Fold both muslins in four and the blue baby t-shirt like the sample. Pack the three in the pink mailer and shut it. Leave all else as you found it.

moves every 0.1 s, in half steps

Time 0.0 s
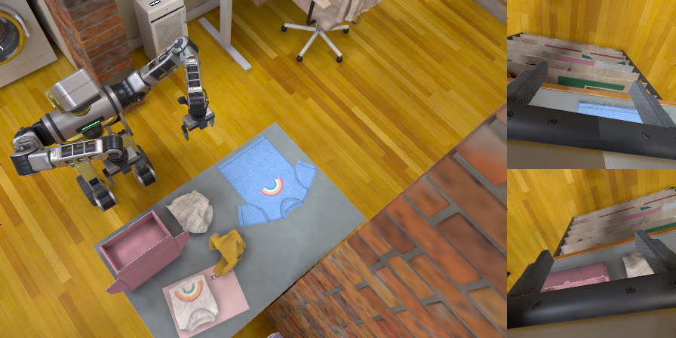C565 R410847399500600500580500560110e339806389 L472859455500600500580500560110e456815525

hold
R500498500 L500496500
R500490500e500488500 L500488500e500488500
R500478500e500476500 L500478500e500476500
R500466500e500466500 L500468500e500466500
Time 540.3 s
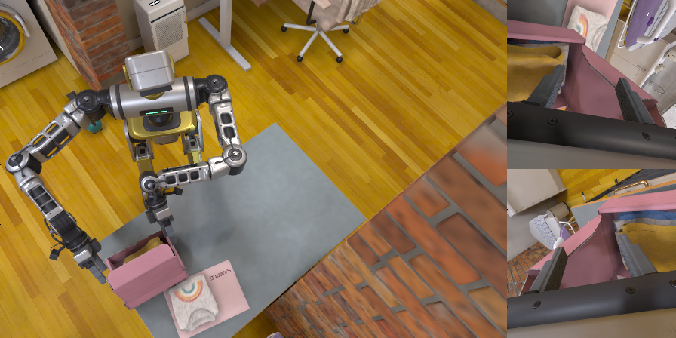C565 R408833302548567443470573562070e335811386 L458833334531568433543427446070e508804397

R508484487509502505500 L508484487505498507500
L505490493503500506500
R502496498502500500500
hold
hold
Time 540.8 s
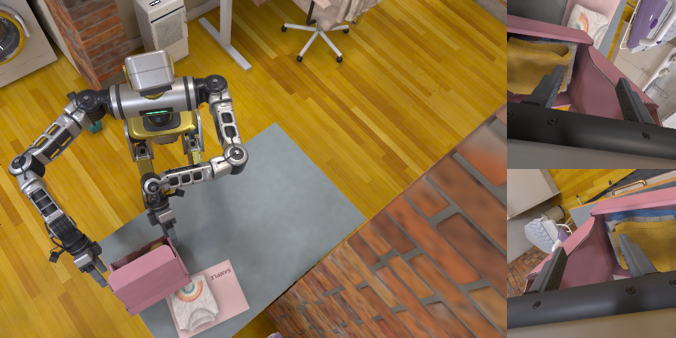C565 R409831300546571446470569565070e339809383 L459831332528571435546431444070e508803397

hold
hold
hold
R503500504 L498500498
R505500503 L495500497
R505498503
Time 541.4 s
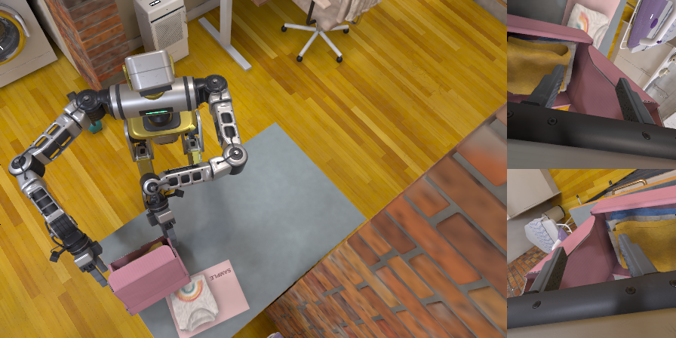C565 R410831301546571446470569565070e338809383 L459831332528571435546431444070e508803397

R505498503 L498498498
R505496505 L498496502
R501494508 L497494505
R498492510 L495492509
R496492511 L494492511
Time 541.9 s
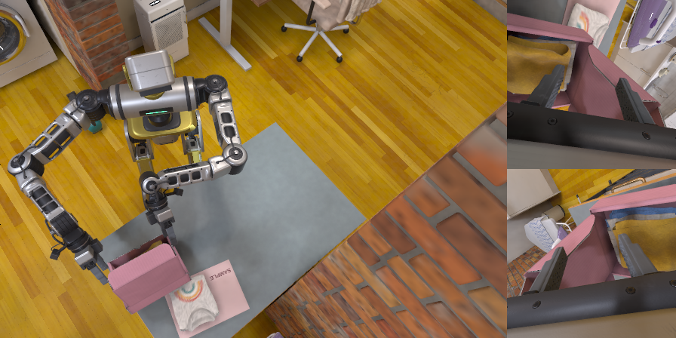C565 R410830303546571446470569565070e338809384 L458830333529571435546431445070e508803397

R496494513 L492494511
R494494513 L492494511
R494496513 L494496513
R494498513 L494496513
R496498513 L494498511
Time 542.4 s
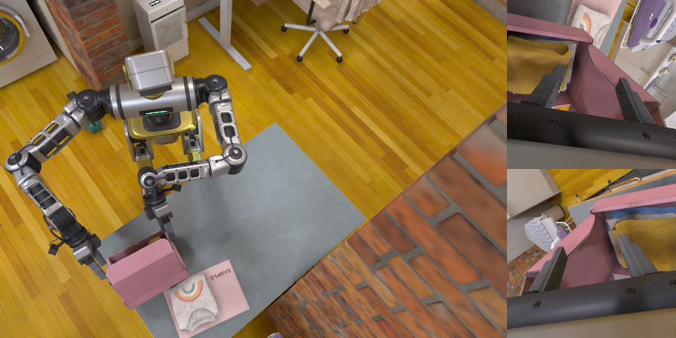C565 R408829306546571446470569565070e335809386 L456829336528571435546431444070e507802397

R494498513 L492498511
R494498515 L492498513
R492498515 L492498513
R492498515 L492498513
R492500513 L490498516
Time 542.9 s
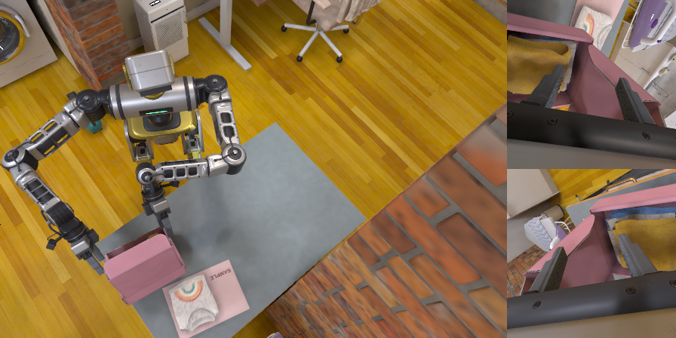C565 R406828310546571446470569565070e332809388 L454829340529571435546431445070e507802397

R492500515 L490498516e494486499
R492498515 L492498513e498482500
L495498509e498486500
Le500498500
R500500500
